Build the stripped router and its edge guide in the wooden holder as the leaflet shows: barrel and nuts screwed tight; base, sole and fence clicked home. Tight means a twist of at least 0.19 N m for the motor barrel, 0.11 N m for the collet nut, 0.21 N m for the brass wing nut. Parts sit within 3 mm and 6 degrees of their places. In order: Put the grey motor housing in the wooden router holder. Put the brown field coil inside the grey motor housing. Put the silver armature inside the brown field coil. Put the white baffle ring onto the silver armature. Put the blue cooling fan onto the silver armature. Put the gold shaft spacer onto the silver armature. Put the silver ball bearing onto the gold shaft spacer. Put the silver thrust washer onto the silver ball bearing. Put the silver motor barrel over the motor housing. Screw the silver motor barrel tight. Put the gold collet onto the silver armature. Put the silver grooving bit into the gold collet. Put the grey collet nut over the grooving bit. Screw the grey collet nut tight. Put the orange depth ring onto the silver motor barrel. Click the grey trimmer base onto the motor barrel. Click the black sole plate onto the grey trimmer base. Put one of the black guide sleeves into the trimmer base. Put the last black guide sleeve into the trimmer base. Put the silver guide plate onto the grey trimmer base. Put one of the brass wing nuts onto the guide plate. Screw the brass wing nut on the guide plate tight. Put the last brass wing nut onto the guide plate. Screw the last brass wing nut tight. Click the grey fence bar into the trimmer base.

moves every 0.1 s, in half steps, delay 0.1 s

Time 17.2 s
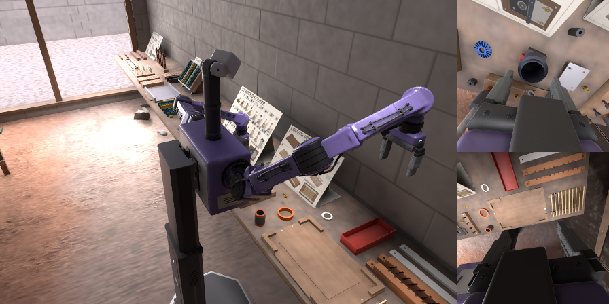C532 R635650463500600500544500410094e561625439 L517758657500600500561500421075e437676648

L502554500
L502554500
L500540500
hold
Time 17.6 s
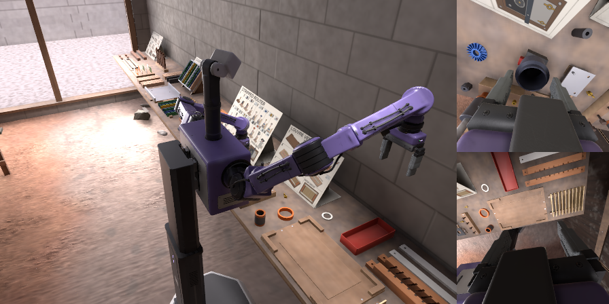C532 R635650464500600500544500410094e561625439 L517765657500600500561500421075e439678648

hold
hold
hold
L500500500
L500500500500500500460
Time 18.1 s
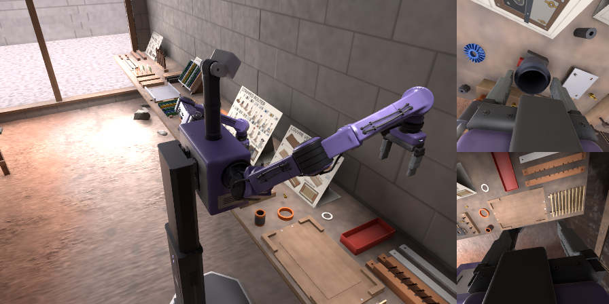C532 R635650463500600500544500410094e561625439 L517767657500600500561500421075e440679649

L500500500500500500460
L500500500500500500460
L500500500500500500490
L500500500500500500490
L500500500500500500490
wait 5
L498478500
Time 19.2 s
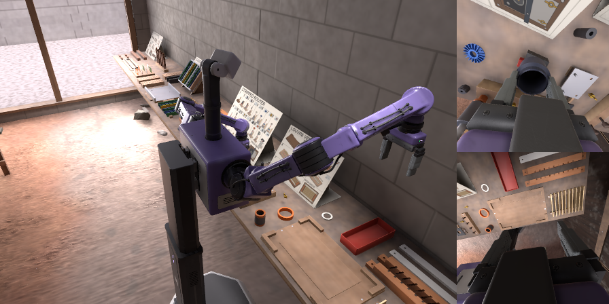C532 R635650463500600500544500410094e561625439 L517767657500600500561500421058e440679649

L497454506498496500500
L487424524498484500500
L476406546498470500500
L464400572498452502500
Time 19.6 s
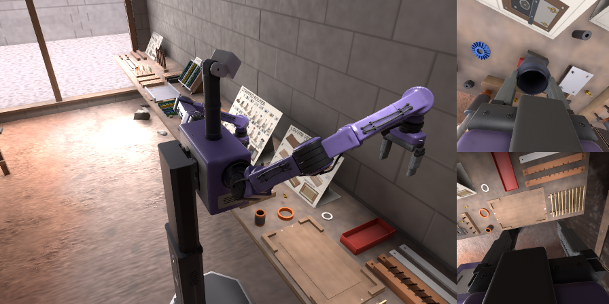C532 R635650464500600500544500410094e561625439 L516760659500600499565499424058e438677648

L454402591496440503500
L447404600496434503500
L444402603496432503500
L441400601496434503500e484482490
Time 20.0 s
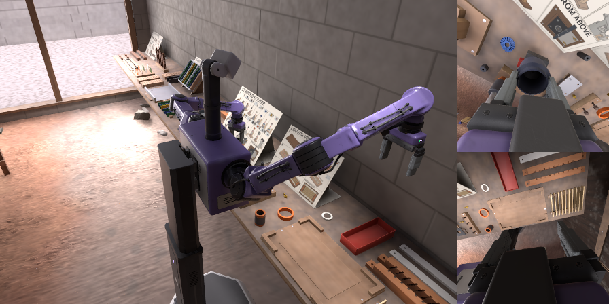C532 R635650463500600500544500410094e561625439 L510747671500600498583499444058e433674646

L439398597496434503500e489484491
L435402596497436505500e495488497
L431406597499434504500e502492500
L423414600499432504500
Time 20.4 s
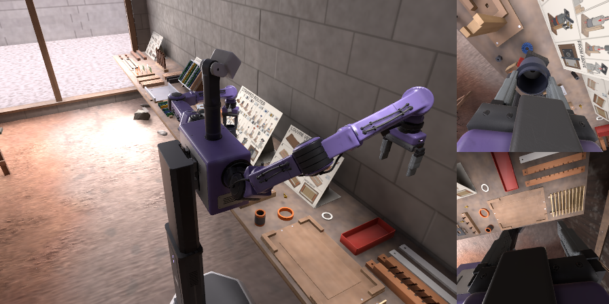C532 R635650463500600500544500410094e561625439 L500729688499600495598500481058e430671644

L415424601499430504500
L407438602497428506500
L401448603497426506500
L399460603497424508500
